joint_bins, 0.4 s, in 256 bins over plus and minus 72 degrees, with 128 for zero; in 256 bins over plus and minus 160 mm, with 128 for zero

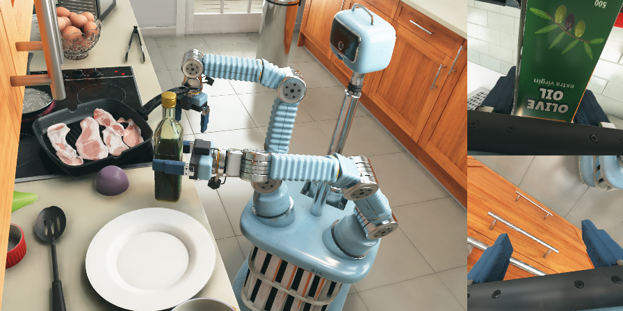R joints 63 -29 4 99 -8 93 -61, 151 -474 838, 0 0 -100, 0 100 0, 94. L joints -43 44 7 51 43 21 -59, 554 -315 1037, 40 -91 0, 91 40 0, 66. Torso joints 233. Camera 1199 140 1670, -72 -30 -62, -45 89 10

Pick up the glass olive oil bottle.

128 128 128 128 128 128 128 255 127 128 126 127 127 129 130 152 128
